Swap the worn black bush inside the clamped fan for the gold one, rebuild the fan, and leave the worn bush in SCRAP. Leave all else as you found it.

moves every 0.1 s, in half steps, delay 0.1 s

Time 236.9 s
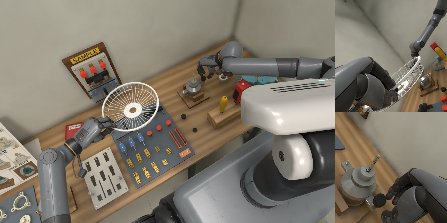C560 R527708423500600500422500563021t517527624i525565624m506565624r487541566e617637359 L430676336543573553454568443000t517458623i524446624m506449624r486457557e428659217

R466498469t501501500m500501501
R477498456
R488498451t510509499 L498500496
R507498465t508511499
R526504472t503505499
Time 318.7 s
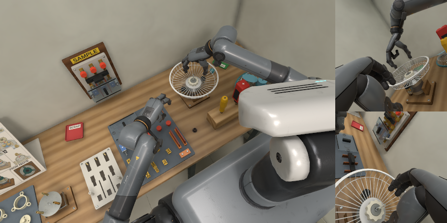C560 R516685410500600500407500536068t517504623i527589625m506589625r487540566e610656354 L481687361527584547474553419038t517481624i526426625m506426624r487460567e442678234

R597510505500518502500 L536530495482472503500
R599514505500520502500 L536530495480472502500
R599518505500520502500 L534530497480472502500
R599520505502520502500 L534530497482472503500e571514515
R599518505502518500500 L534530497482472503500e549508516
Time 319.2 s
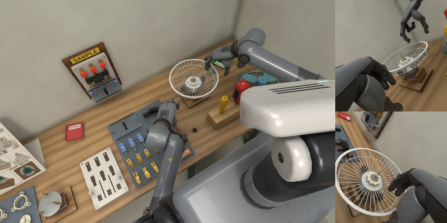C560 R541687411498600501414497551068t517504623i527589625m506589625r487540566e627653339 L490696359515592535497536407038t517481624i526426625m506426624r487460567e468688236

R601518504500514500500e534498441 L534532497480472502500e532504524
R599518505500508500500 L536532497480472502500e522502528
R597518505 L536532497480472504500e518502531
R599518505 L536534497480472504500e517502535
R599520505 L536536497482472501500e515500539
